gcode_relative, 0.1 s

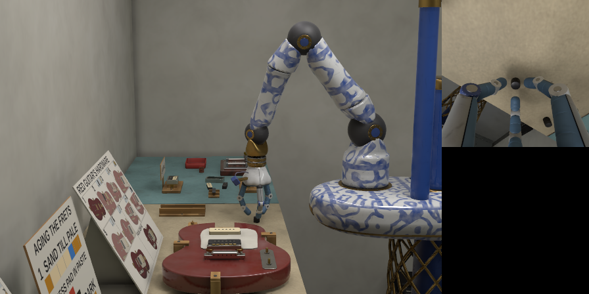R 387 -43 35, 0 -1 -100, 19 -98 1, 35, tips 0 -25 147, 22 13 146, -22 13 146. Base. Camera 484 1850 600, 1 -98 -19, -100 -1 -1

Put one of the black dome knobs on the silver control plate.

G91 G1 X0.1 Y0.3 Z-4.9 A0.0 B0.0 C0.0 S35.5
